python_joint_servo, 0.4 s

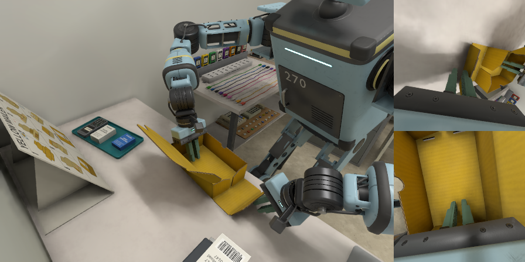R joints 113 29 -107 93 98 -57 -41, 507 -72 817, -5 31 -95, 98 18 1, 12. L joints 103 61 -95 112 98 -50 51, 461 201 840, 7 -53 -84, 11 -83 54, 12. Torso joints 406. Base. Camera 817 441 1380, -42 -68 -60, -86 51 3
right.servo_j([1.979, 0.502, -1.862, 1.615, 1.715, -1.001, -0.712])
right.gripper.move(0.012)
left.servo_j([1.798, 1.072, -1.659, 1.958, 1.707, -0.866, 0.883])
left.gripper.move(0.012)
torso.move(0.406)
base.move(0.000, 0.000, 0.000)

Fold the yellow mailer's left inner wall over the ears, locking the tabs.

right.servo_j([1.961, 0.495, -1.872, 1.603, 1.708, -0.991, -0.717])
left.servo_j([1.824, 1.009, -1.636, 1.968, 1.692, -0.884, 0.977])
left.gripper.move(0.063)
